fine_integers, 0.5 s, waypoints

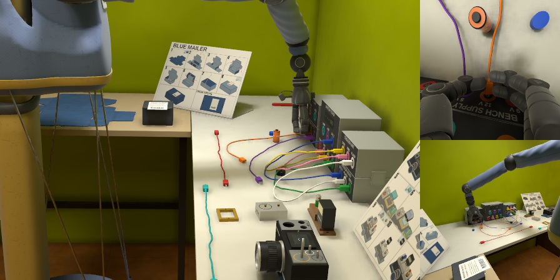R 871 -9 26, 2 -21 -98, 20 96 -20, 6, tips 0 -18 159, 15 7 160, -15 15 161. Base. Camera 90 -1874 640, 21 93 -31, 98 -22 3
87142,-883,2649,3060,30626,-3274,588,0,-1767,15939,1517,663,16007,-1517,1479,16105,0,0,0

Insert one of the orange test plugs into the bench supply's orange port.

88270,-1135,2796,3046,30612,-3273,0,0,1048,13843,1517,-1548,14502,-1517,-924,14601,5,1,0
